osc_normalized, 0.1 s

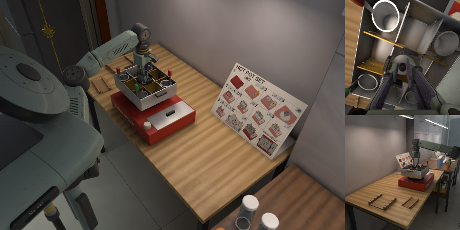R 805 167 218, 0 0 -100, -100 -4 0, 21. Base. Camera -120 -620 1080, 61 40 -68, 55 -83 0

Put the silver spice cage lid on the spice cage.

[0.000, 0.000, 0.000, 0.000, 0.000, 0.000, 0.60, 0.000, 0.000, 0.000]
